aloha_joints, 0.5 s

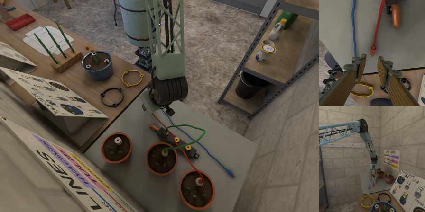R joints 46 60 85 -12 59 -15, 512 -578 70, -41 17 -90, -37 -93 0, 32. Torso joints 227. Camera 792 -880 734, -31 42 -86, 82 58 -1
[0.796, 1.055, 1.490, -0.209, 1.034, -0.269, 0.18, 0.227]

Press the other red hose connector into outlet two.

[0.790, 1.084, 1.466, -0.225, 1.055, -0.260, 0.14, 0.227]
